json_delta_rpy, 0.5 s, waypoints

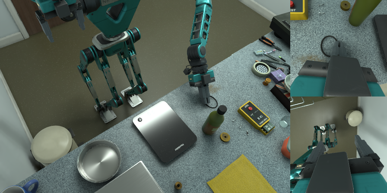R 339 -321 322, 0 0 -100, 0 -100 0, 94. L 687 70 18, 72 -19 -67, -26 -97 0, 4. Camera 911 -454 782, -42 35 -84, 58 81 5

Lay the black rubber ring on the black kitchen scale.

{"right": {"position": {"x": 0.1, "y": 0.0, "z": 0.0}}, "left": {"position": {"x": 0.4, "y": -0.9, "z": 13.7}, "rotation": {"roll": 0.0, "pitch": 0.4, "yaw": 0.0}, "grip": 0.00}}
